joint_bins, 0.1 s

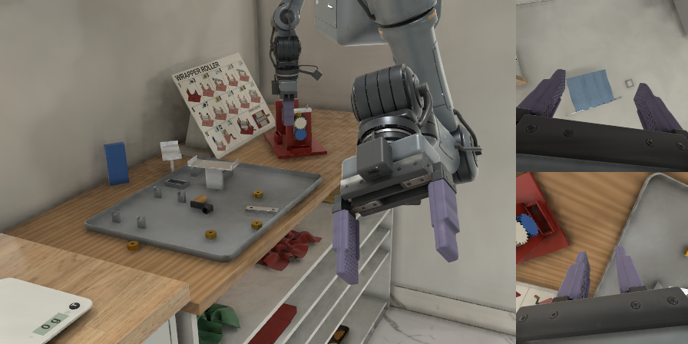R joints 41 112 -106 128 -27 -17 96, 96 -501 1006, 0 0 -100, 7 100 0, 36. L joints -20 0 66 134 0 -70 -10, 161 702 1208, 19 82 -54, -77 47 44, 94. Torso joints 625. Base. Camera 331 1212 1499, -8 -93 -35, -99 10 -4

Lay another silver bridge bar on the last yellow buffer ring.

128 116 129 133 125 115 143 97 128 128 128 128 128 128 128 255 128 128 128 128
